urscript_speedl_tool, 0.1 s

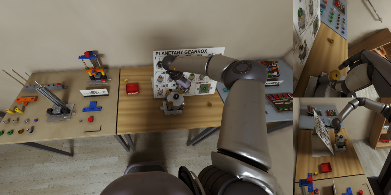R 200 537 406, 0 100 0, 92 0 -39, 18, tips 13 19 105, 13 60 105, 6 37 56, -8 35 50. Base. Camera 670, 0 83 55, 100 0 0

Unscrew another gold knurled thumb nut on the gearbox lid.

speedl(in_tool([-0.001, 0.005, 0.001, -0.02, 0.00, 2.17]), a=5)
rq_move(200)
set_thumb([0.000, 0.000, 0.000])
set_index([0.000, 0.000, 0.000])
set_middle([0.000, -0.001, 0.014])
set_ring([0.000, -0.004, 0.015])
set_base([0.000, 0.000, 0.00])
